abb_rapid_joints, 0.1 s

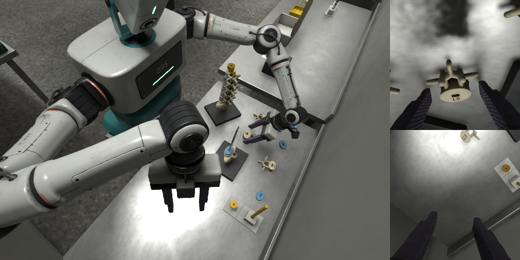R joints 129 48 -102 107 -74 103 -72, 433 -264 365, 15 -20 -97, 78 62 -1, 61. L joints 87 28 -122 64 123 -81 38, 443 221 29, -46 -9 -88, 20 -98 0, 81. Torso joints 342. Base. Camera 495 -337 873, -28 43 -86, 82 58 2
T_ROB_R: MoveAbsJ [128.6,47.7,-102.4,107.4,-74.2,103.4,-72.2], vmax, fine, tool0;
T_ROB_R: g_MoveTo 61.4;
T_ROB_L: MoveAbsJ [87.4,27.7,-121.5,63.5,123.2,-81.5,37.8], vmax, fine, tool0;
T_ROB_L: g_MoveTo 81.4;
Set_torso [342.2];
Set_base [0.0,0.0,0.0];

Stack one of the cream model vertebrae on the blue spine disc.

T_ROB_L: MoveAbsJ [86.7,27.9,-121.5,64.2,122.6,-80.5,38.0], vmax, fine, tool0;
T_ROB_L: g_MoveTo 47.4;
Set_base [-0.1,0.0,0.0];
